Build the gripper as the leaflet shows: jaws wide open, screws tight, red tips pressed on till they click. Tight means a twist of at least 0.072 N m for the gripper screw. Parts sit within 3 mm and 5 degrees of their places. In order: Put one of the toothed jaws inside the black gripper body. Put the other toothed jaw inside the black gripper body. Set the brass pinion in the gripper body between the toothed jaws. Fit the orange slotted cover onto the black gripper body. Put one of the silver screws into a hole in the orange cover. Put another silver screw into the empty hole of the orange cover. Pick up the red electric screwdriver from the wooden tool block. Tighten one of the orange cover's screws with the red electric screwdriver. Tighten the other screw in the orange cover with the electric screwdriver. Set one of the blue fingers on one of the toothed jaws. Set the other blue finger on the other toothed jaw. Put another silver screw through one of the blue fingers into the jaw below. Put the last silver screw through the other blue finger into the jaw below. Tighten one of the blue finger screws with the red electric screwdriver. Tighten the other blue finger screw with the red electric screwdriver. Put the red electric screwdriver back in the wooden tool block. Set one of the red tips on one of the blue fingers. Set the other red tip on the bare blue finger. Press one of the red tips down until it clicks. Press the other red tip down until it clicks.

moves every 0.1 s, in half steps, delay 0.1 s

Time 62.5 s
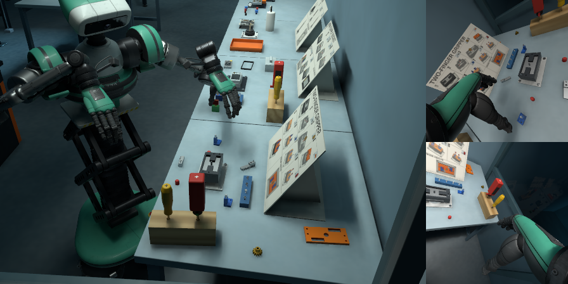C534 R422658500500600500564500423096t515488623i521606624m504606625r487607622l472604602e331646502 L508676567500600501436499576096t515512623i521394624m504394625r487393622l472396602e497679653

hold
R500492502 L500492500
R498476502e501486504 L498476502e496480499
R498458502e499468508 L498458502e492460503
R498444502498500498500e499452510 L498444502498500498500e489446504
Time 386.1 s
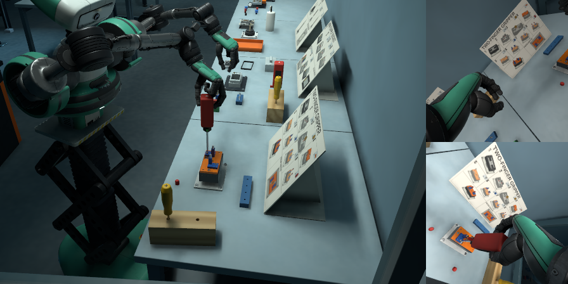C534 R498650530489594467599506485037t510518625i522569624m507571626r490543556l479537554e424589486 L513652606500600500409500542011t515465625i524437626m507442625r491459561l479461555e437624679

R498510500
hold
hold
hold
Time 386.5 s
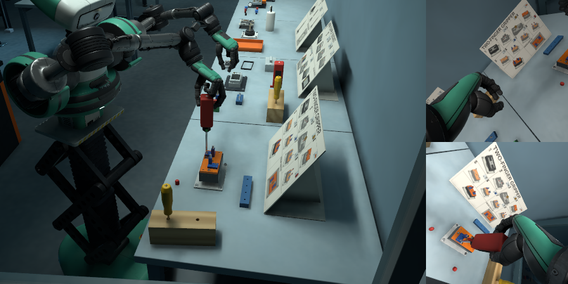C534 R497651530489594467599506485037t509518624i522569624m507571626r490543556l479537554e424589486 L513652606500600500409500542011t515465625i524437626m507442625r491459561l479461555e437624679

R500508498
hold
hold
hold
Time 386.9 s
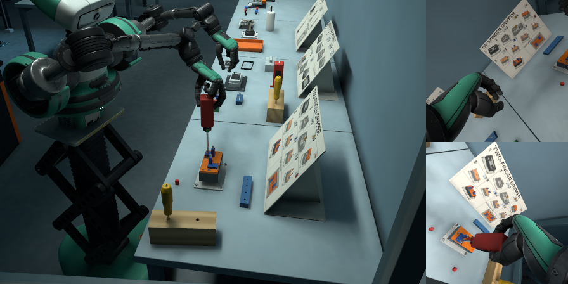C534 R498651530489594467599506485037t510518624i522569624m507571625r490543556l479537554e424589486 L513652606500600500409500542011t515465625i524437626m507442625r491459561l479461555e437624679

hold
R500510500
hold
hold
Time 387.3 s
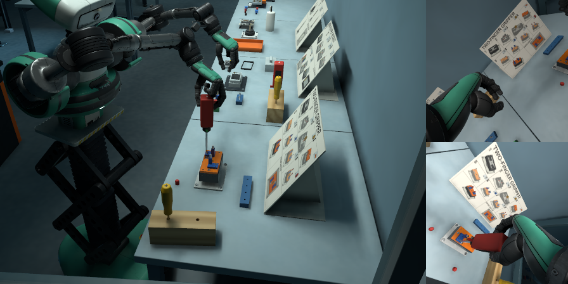C534 R498651530489594467599506485037t509518624i522569624m507571625r490543556l479537554e424589486 L513652606500600500409500542011t515465625i524437626m507442625r491459561l479461555e437624679

hold
hold
hold
hold
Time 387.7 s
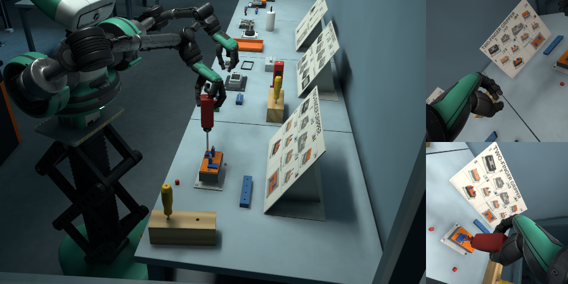C534 R498651530489594467599506485037t509518624i522569624m507571625r490543556l479537554e424589486 L513652606500600500409500542011t515465625i524437626m507442625r491459561l479461555e437624679

R498510498
hold
hold
hold
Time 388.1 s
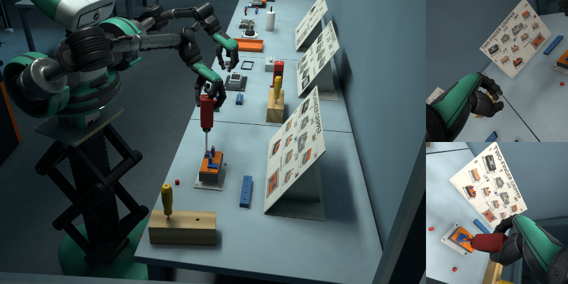C534 R498651530489594467599506485037t509518624i522569624m507571625r490543556l479537554e424589486 L513652606500600500409500542011t515465625i524437626m507442625r491459561l479461555e437624679

hold
hold
hold
R500510500
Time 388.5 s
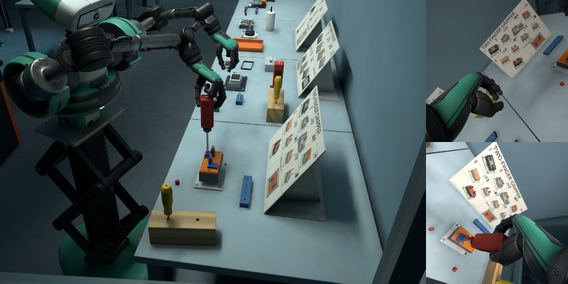C534 R498651530489594467599506485037t509518624i522569624m507571625r490543556l479537554e424589486 L513652606500600500409500542011t515465625i524437626m507442625r491459561l479461555e437624679

hold
hold
hold
hold
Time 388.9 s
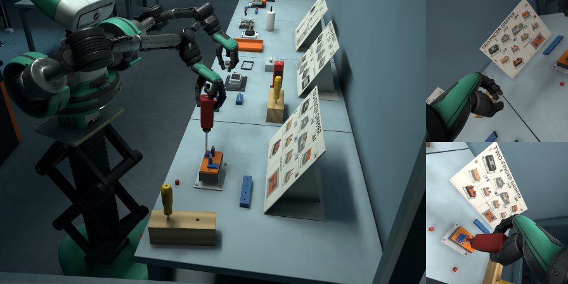C534 R498651530489594467599506485037t509518624i522569624m507571625r490543556l479537554e424589486 L513652606500600500409500542011t515465625i524437626m507442625r491459561l479461555e437624679

hold
R498510498
hold
hold
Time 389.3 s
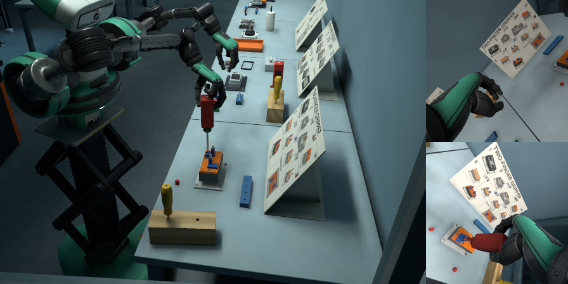C534 R498651530489594467599506485037t509518624i522569624m507571625r490543556l479537554e424589486 L513652606500600500409500542011t515465625i524437626m507442625r491459561l479461555e437624679

hold
hold
hold
hold
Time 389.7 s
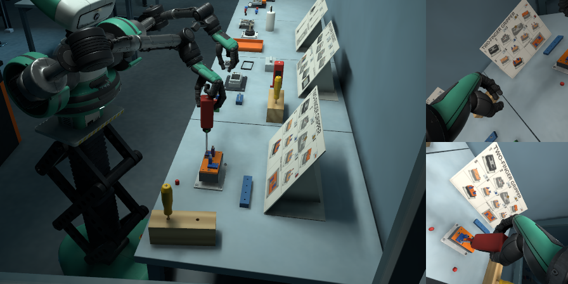C534 R498652530489594467599506485037t509518624i522569624m507571625r490543556l479537554e424589486 L513652606500600500409500542011t515465625i524437626m507442625r491459561l479461555e437624679

hold
R498510500
hold
hold
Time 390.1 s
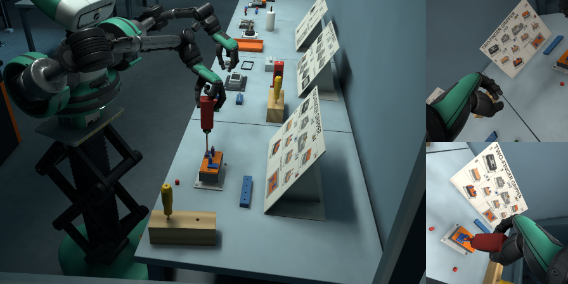C534 R498652530489594467599506485037t509518624i522569624m507571626r490543556l479537554e424590486 L513652606500600500409500542011t515465625i524437626m507442625r491459561l479461555e437624679

hold
R500506498
hold
hold
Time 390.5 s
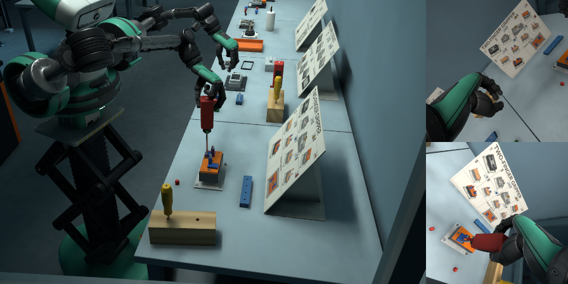C534 R498652530489594467599506485037t509518624i522569624m507571626r490543556l479537554e424590486 L513652606500600500409500542011t515465625i524437626m507442625r491459561l479461555e437624679

hold
hold
R498508500
R498510500
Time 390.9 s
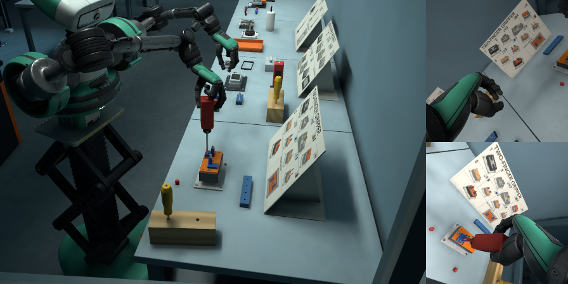C534 R498652530489594468599506485037t508518624i522568624m507571625r490543556l479537554e424590485 L513652606500600500409500542011t515465625i524437626m507442625r491459561l479461555e437624679

hold
Rt506517498
hold
Rt507517498
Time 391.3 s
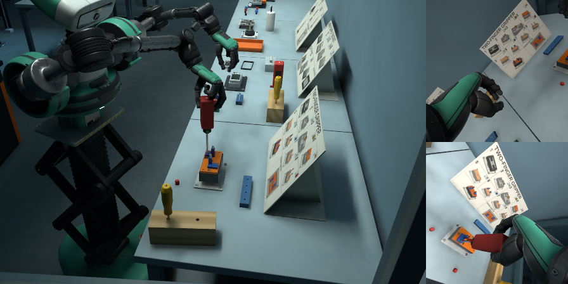C534 R498652531490594467599505486037t507517624i522568624m507571625r490543556l479537554e424590485 L513652606500600500409500542011t515465625i524437626m507442625r491459561l479461555e437624679

R499510496
hold
hold
hold
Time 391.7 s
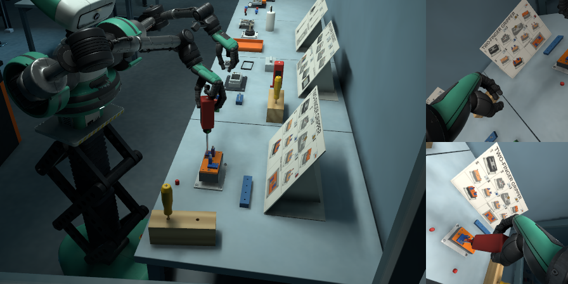C534 R498652531491594468599505486037t505518624i522568624m508572625r490543556l479537554e424590485 L513652607500600500409500542011t515465625i524437626m507442625r491459561l479461555e437624679

hold
hold
R499510496
hold
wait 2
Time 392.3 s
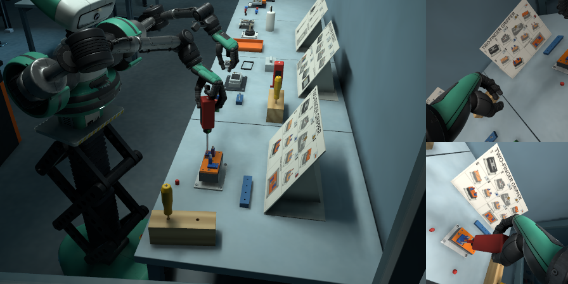C534 R498653531491594468599505487037t504518624i522568624m508573625r490543556l479537554e424590485 L513652606500600500409500542011t515465625i524437626m507442625r491459561l479461555e437624679

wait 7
R497508495 L500500500
R497506495
R497502495
R499498496
R498494498
